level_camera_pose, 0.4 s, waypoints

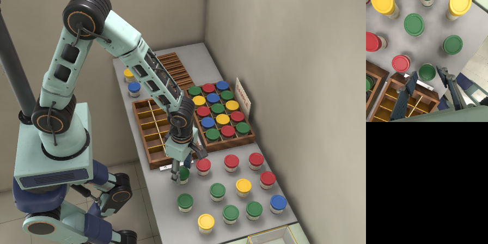R -4 1072 731, 0 100 0, -48 0 -88, 61. Base. Camera 1130, 0 75 66, 100 0 0
R499768433500600500452500412061 B500500500

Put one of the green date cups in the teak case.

R499768433500600500452500412045
